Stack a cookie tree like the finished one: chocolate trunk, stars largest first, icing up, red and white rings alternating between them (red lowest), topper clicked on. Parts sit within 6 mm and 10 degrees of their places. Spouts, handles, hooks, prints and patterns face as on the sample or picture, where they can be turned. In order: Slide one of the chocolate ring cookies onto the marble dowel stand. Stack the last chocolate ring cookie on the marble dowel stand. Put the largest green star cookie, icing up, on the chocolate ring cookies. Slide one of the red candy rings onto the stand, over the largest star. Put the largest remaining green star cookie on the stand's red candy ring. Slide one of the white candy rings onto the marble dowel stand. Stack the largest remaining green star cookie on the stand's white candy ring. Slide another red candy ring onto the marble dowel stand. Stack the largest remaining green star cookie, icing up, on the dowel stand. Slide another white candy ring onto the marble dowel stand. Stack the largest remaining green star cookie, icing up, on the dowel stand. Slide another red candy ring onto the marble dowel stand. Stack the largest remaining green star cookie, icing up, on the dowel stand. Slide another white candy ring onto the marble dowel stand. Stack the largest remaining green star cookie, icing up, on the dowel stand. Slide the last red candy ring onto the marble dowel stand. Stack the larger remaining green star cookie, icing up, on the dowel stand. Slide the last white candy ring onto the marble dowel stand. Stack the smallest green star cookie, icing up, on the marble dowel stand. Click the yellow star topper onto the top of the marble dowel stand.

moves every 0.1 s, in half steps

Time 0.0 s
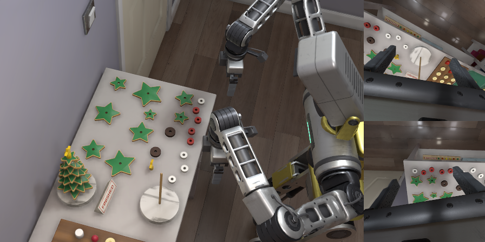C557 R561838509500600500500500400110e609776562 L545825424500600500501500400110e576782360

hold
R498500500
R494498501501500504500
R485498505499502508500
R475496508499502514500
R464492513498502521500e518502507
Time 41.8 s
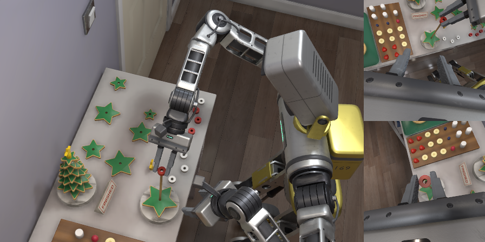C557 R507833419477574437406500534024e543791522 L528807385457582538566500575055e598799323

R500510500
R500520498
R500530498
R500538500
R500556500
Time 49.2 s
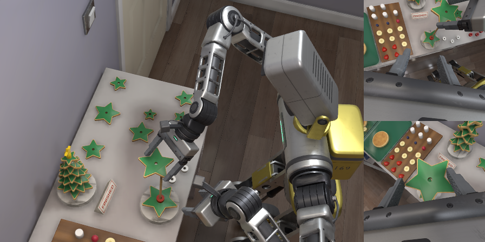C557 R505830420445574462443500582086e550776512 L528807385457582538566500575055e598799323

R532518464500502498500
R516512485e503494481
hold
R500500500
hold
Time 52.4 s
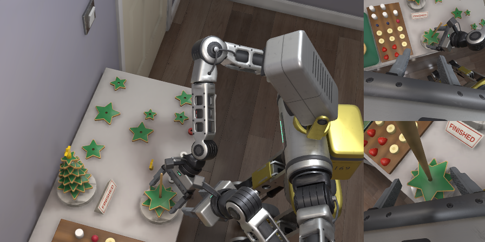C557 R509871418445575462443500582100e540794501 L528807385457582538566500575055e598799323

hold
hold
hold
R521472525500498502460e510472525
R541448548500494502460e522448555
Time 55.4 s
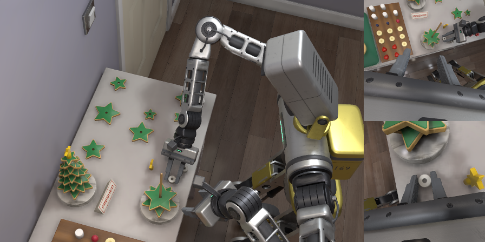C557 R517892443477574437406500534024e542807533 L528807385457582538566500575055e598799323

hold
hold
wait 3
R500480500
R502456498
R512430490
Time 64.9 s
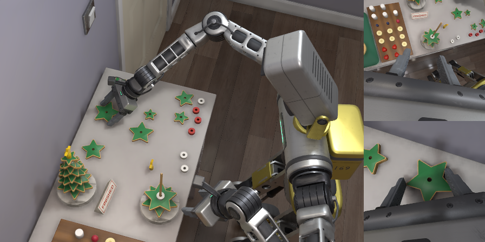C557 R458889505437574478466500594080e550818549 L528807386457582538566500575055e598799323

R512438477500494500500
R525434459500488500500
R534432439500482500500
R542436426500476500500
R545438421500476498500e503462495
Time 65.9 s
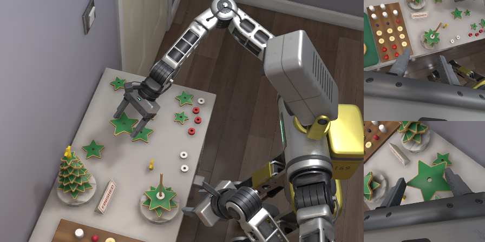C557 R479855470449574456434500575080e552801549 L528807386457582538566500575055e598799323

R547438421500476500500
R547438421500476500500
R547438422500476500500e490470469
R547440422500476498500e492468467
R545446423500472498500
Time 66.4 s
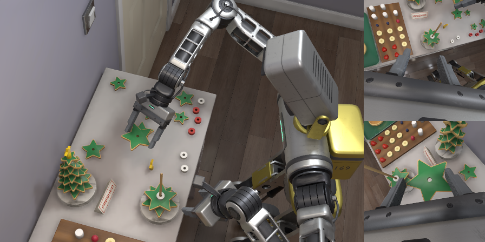C557 R492838448461575446419500558080e550794541 L528807385457582538566500575055e598799323

R545452425500468500500
R549460420498472500500
R552468416498480500500
R551482412500482500500
R550496414500482500500
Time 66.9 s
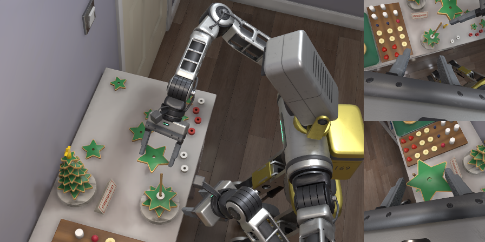C557 R504830428473574439408500540080e546790528 L528807385457582538566500575055e598799323

R539510436500486500500
R524516461498492500500
R509512484
R503506495
R500500500500500500500
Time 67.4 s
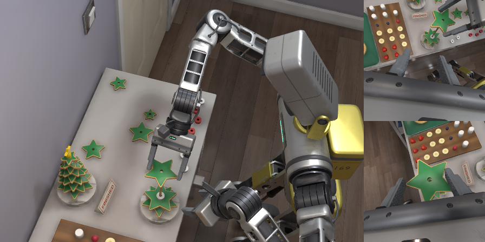C557 R510833418478574437406500534080e543790522 L528807386457582538566500575055e598799323

hold
R500502500
R500510502
R498522502
R498532500
R500540500e496508499
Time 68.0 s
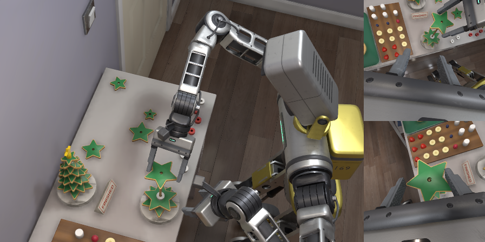C557 R510836418478574437406500534080e543792522 L528807386457582538566500575055e598799323

R500558500e495510497
R500576500e491522496
R500586500
R500586500
R500584500
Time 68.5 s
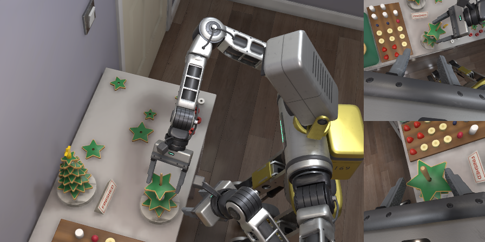C557 R509857418478574437406500534080e540798521 L528807385457582538566500575055e598799323

R500578500
R500558500
R500538500
R500518500
hold
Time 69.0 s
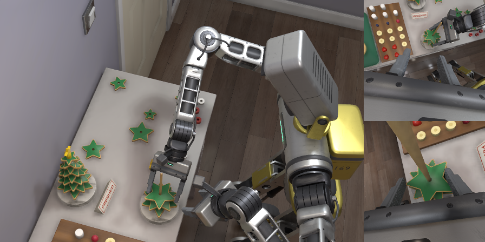C557 R510871418478574437406500534080e538805519 L528807385457582538566500575055e598799323

hold
R500500500500500500515
hold
hold
hold
R500496502
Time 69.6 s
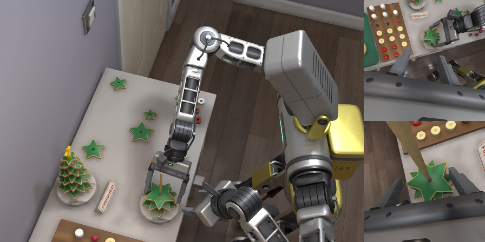C557 R509871418478574437406500534095e538805519 L528807385457582538566500575055e598799323

R503478506
R503462508
R503470506
R500490502
hold
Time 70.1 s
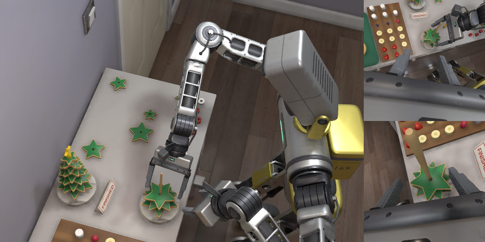C557 R510865419478574437406500534095e539802521 L528807386457582538566500575055e598799323

hold
R512470534500500500460e514478534
R525448569500500500460e531464572
R531464592500500500460e541476590
R534500600
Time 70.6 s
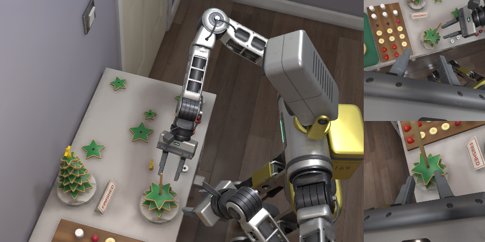C557 R514858432477574437406500534038e545797533 L528807386457582538566500575055e598799323

R534520602
R534526602
R534528602
R534530602e572526587
R534530602e582528581
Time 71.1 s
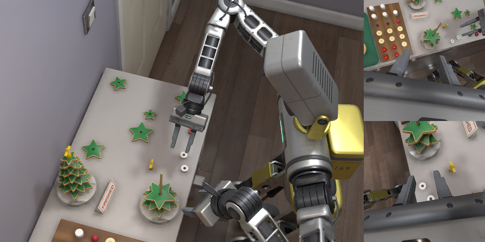C557 R522864456477574437406500534038e561803559 L528807385457582538566500575055e598799323

R532530600e589536576
R531536594e589540563
R530542586
R525554573
R519560560
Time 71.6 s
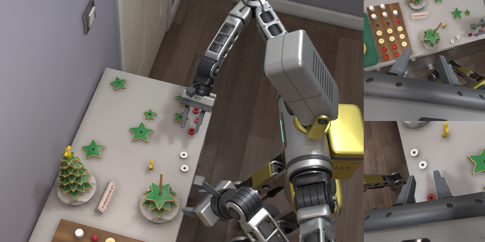C557 R531875483478574437406500534038e584814575 L528807386457582538566500575055e598799323

R514554544e539532515
R510542531
R505522517
R501506506
hold
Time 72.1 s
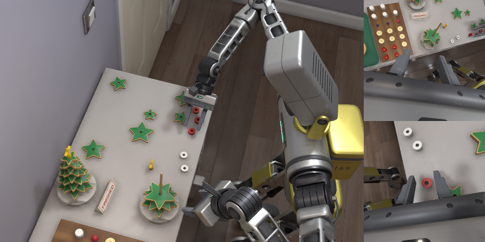C557 R534884491478574437406500534038e590819577 L528806385457582538566500575055e598799323

hold
R500516500500500502497
R500532500500500502496
R500536500
R500530500500500500497
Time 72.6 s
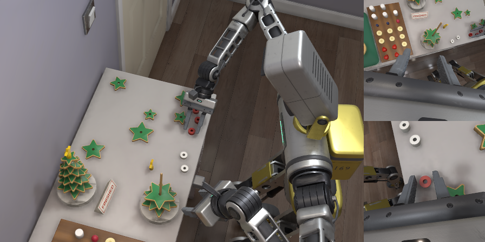C557 R534889491477574437406500534034e589820576 L528807386457582538566500575055e598799323

R502518500e496510499 Le498500500
R500506500500500500497
hold
R498498500500500500497
hold
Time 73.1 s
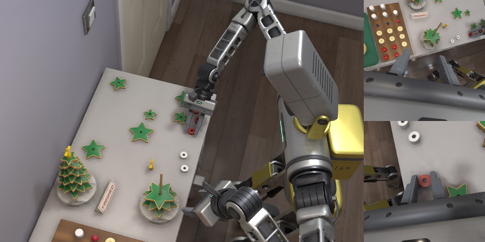C557 R534892491477574437406500533025e588821576 L528807386457582538566500575055e598799323

R500500500500500500497
hold
hold
R500500500500500500496
R500500500500500500509
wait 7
R500478498
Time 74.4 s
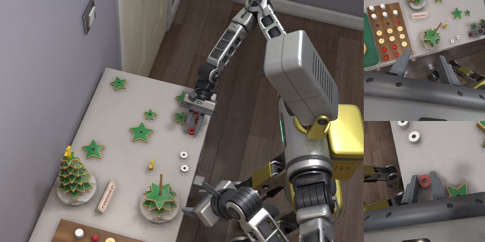C557 R534892491478574437406500533024e588821576 L528807385457582538566500575055e598799323

R497454492
R491434473
R483426450
R476426433
R472428426
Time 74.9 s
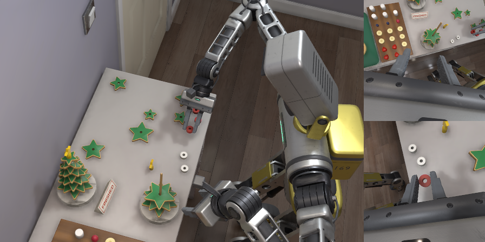C557 R531877483478574437406500533024e582817574 L528807386457582538566500575055e598799323

R472430422
R470432422e426454452
R472432422
R472432422
R472432422
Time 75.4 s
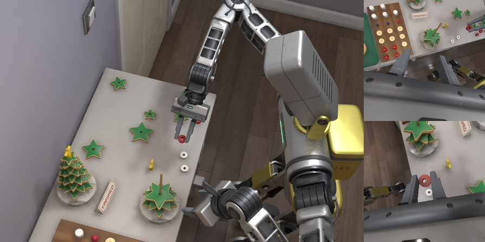C557 R523856460478574437406500533024e562805560 L528807385457582538566500575055e598799323

R470432422
R470432422
R472432422
R472434422e467456427
R469440418
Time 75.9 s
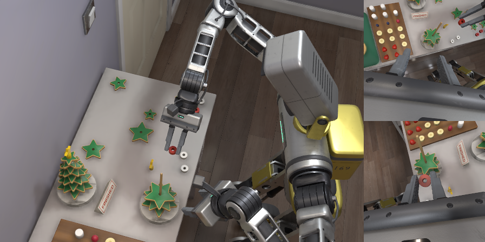C557 R515839441478574437406500533024e550794541 L528807386457582538566500575055e598799323

R466452415
R468468414
R476494433
R484514458
R491514481
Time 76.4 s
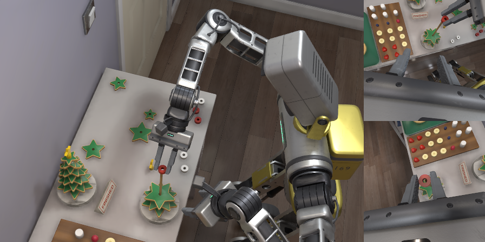C557 R508832420478575437406500533024e543791522 L528807385457582538566500575055e598799323

hold
hold
hold
R501510504
R503522504
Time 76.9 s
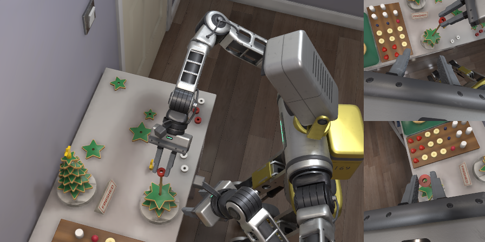C557 R507834419477574437406500533024e543792522 L528807385457582538566500575055e598799323

R502530502
R500536500
R500554500
R500572500
R500580500
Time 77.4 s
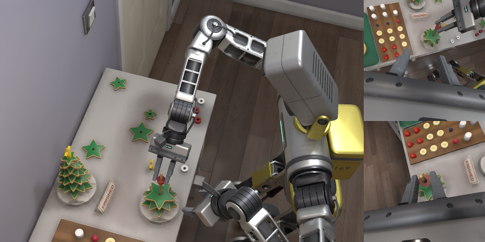C557 R507849419478574437406500533024e541797522 L528807385457582538566500575055e598799323

R500582502e490524492
R502580502
R500574500
R500556500
R500536500
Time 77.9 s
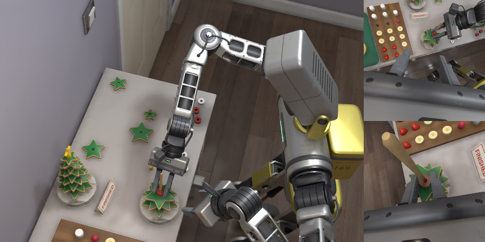C557 R507867419477574437406500533024e539804520 L528807385457582538566500575055e598799323

R500516500
hold
R500500500
hold
R500500500502500500540
R500500500502502500540
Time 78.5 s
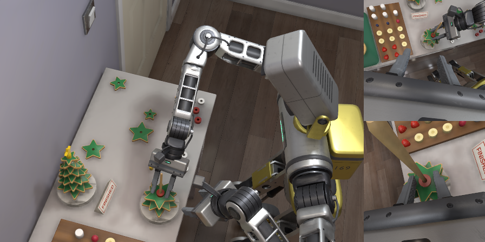C557 R508869419477575437406500534051e538805520 L528807385457582538566500575055e598799323

R500500500500502500540
R500500500500500500523
hold
hold
R500498502
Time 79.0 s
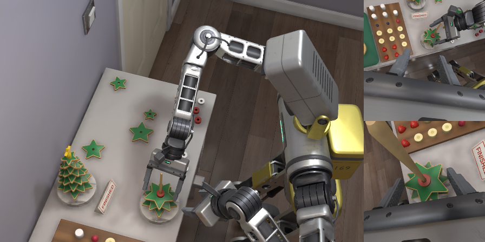C557 R507869419477575438406500534088e538805520 L528807385457582538566500575055e598799323

R504484509
R506468523
R511466551
R512476579
R495494594502500498500
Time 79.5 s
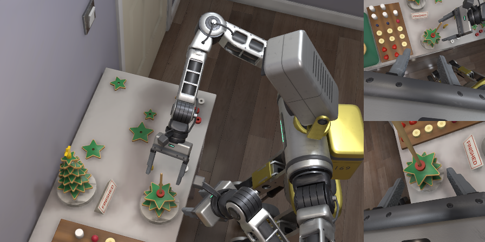C557 R509862432477575438406500534088e542802531 L528807385457582538566500575055e598799323

R475508596506500497500
R466518593508502497500
R464520592508502497500e528518554
R462520594506502497500e529518550
R462520594506502497500
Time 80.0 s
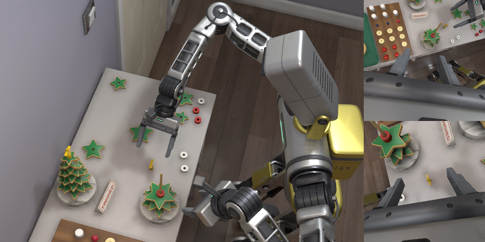C557 R501866456478578442406500535088e550807548 L528807385457582538566500575055e598799323

R462520594508500499500
R462520592508500499500
R465528586506502497500
R469538577504502497500
R475550565
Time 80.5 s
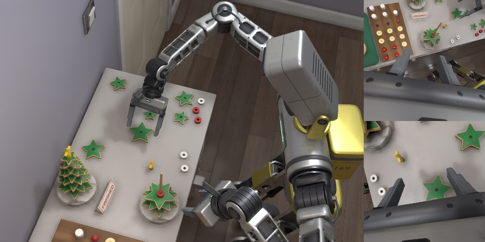C557 R491875481480582446407501536088e556814556 L528807385457582538566500575055e598799323

R479556553
R485548539
R488536526502500502500
R494520513
hold
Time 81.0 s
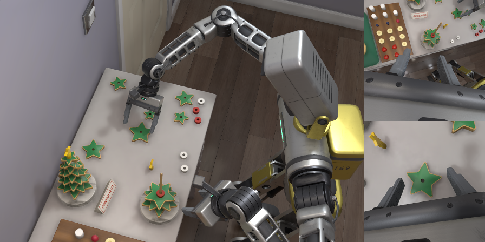C557 R488884489479582447407500536088e557820557 L528807385457582538566500575055e598799323

hold
hold
R500516498500500500497
R500530498500500500496
R500536500e495512495
R498530500498500500497e495508495
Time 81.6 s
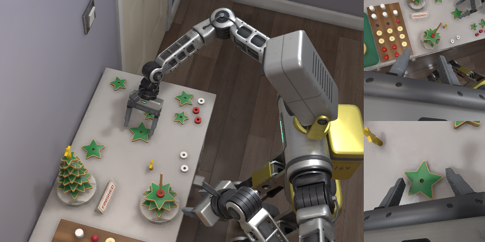C557 R488888489479582447407500536084e556822556 L528807385457582538566500575055e598799323

R500518500
R500506500500500500497
hold
R500500500500500500497
hold
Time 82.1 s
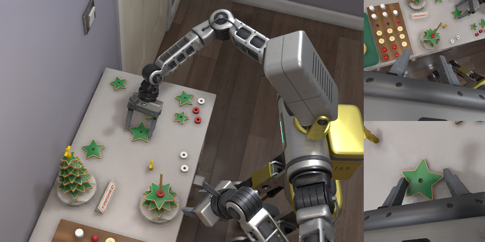C557 R488892489479582446407500536075e556823556 L528807385457582538566500575055e598799323

R500500500500500500497
hold
hold
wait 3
R502480500
R503458495
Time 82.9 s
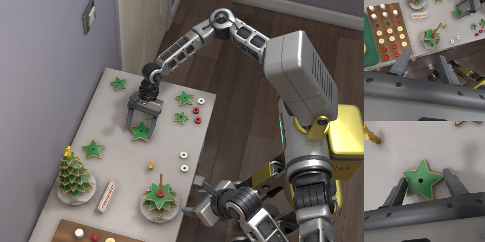C557 R488890489480582446407500536073e556822556 L528807386457582538566500575055e598799323

R504432477
R509420458
R514416441
R517422434
R518424430
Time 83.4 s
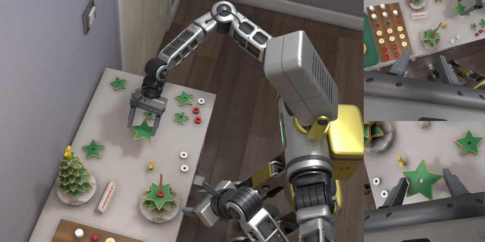C557 R491868475479582447407500536073e555813554 L528807385457582538566500575055e598799323

R518424428500498500500
R520424427e481452465
R518424430e483450462
R518424430
R518424430500498498500
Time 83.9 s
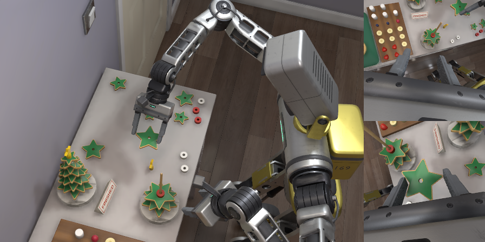C557 R496847456480582447406500535073e550800545 L528807386457582538566500575055e598799323

R520426427
R519430423
R522440417
R523452413498498502500
R524472406e489468427
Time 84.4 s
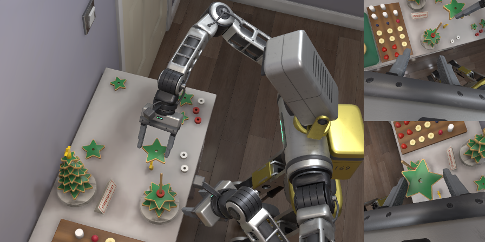C557 R502831434480582446406500534073e546790529 L528807385457582538566500575055e598799323

R522488409
R518506430500500500500
R510516455
R505514481
hold
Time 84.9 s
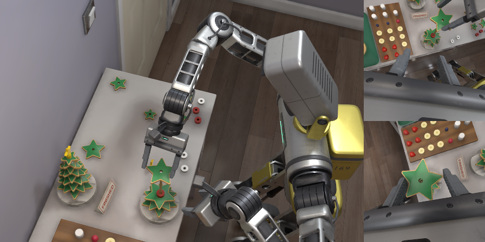C557 R505833420481582446406500534073e544787516 L528807385457582538566500575055e598799323

hold
hold
R502510502
R502520502
R500526502
R500532500
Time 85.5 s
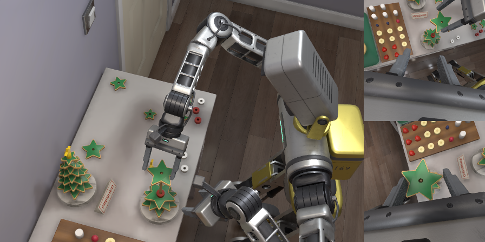C557 R506836420481582446406500534073e543788517 L528807385457582538566500575055e598799323

R500548500
R500566500
R500576500
R502578500
R500574500
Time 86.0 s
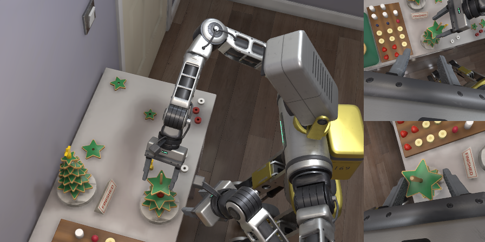C557 R506852420481582446406500534073e541795516 L528807385457582538566500575055e598799323

R500566500
R502550500
R502532500
R500516502e499500496
hold
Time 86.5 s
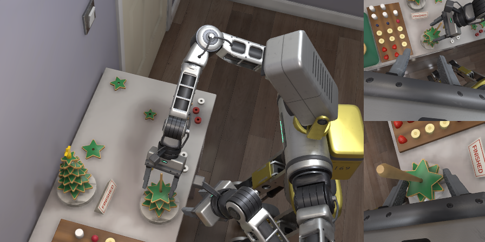C557 R506866420481582446406500534073e539799515 L528807386457582538566500575055e598799323

hold
hold
R500502500502500500513
hold
hold
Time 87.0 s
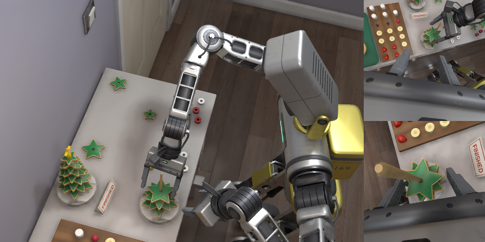C557 R506866420481582446406500534086e539799515 L528807386457582538566500575055e598799323

hold
R500494500
R501478504
R501462508
R501472508
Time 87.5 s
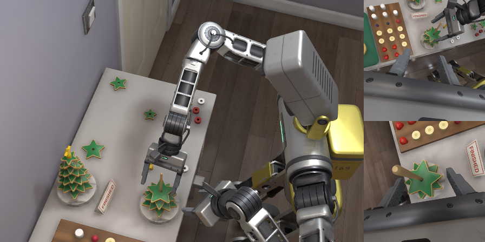C557 R506861421480582446406500534086e540797516 L528807386457582538566500575055e598799323

hold
R500500500
hold
R500500500500500500460
R503502508500500500460
R509504519498500498460
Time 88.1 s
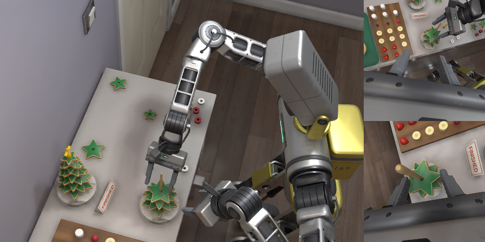C557 R506861422481582446406500534047e540797517 L528807385457582538566500575055e598799323

R531500539
R557498557500500500500
R573516558
R576540551
R550552564e519500549
